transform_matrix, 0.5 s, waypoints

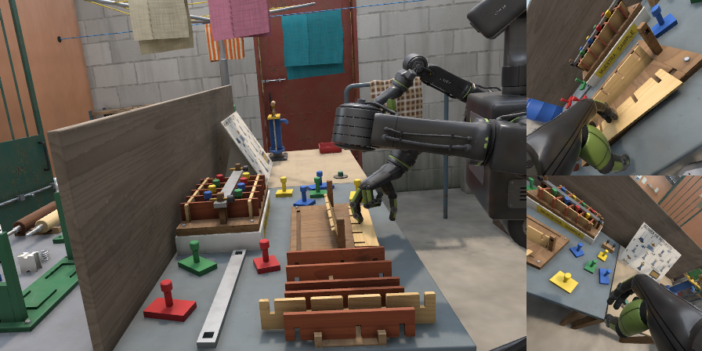R 301 -452 214, 0 0 -100, 100 0 0, 15, tips 15 32 124, 24 62 126, 6 62 126, -10 40 66, -22 39 60. L 327 -26 46, -2 20 -98, -99 -16 -2, 65, tips 15 -6 124, 24 -84 125, 6 -88 126, -10 -40 66, -21 -39 59. Base. Camera 304 1047 436, 27 -93 -24, -96 -26 -9
right matrix: 0.001 1.000 -0.002 0.301 1.000 -0.001 0.003 -0.452 0.003 -0.002 -1.000 0.214; gripper: 0.015; thumb: 0.015 0.032 0.124; index: 0.024 0.062 0.126; middle: 0.006 0.062 0.126; ring: -0.010 0.040 0.066; little: -0.022 0.039 0.060
left matrix: 0.158 -0.987 -0.015 0.327 -0.967 -0.158 0.201 -0.026 -0.201 -0.017 -0.979 0.046; gripper: 0.065; thumb: 0.015 -0.006 0.124; index: 0.024 -0.084 0.125; middle: 0.006 -0.088 0.126; ring: -0.010 -0.040 0.066; little: -0.021 -0.039 0.059
base: 0.000 0.000 0.000

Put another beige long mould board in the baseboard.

right matrix: 0.001 1.000 -0.002 0.301 1.000 -0.001 0.002 -0.452 0.002 -0.002 -1.000 0.214; ring: -0.010 0.041 0.066; little: -0.021 0.039 0.060
left matrix: 0.127 -0.991 0.035 0.360 -0.992 -0.127 0.008 -0.027 -0.004 -0.036 -0.999 0.053; gripper: 0.066; thumb: 0.014 -0.006 0.125; index: 0.024 -0.087 0.125; middle: 0.006 -0.087 0.126; ring: -0.010 -0.041 0.066
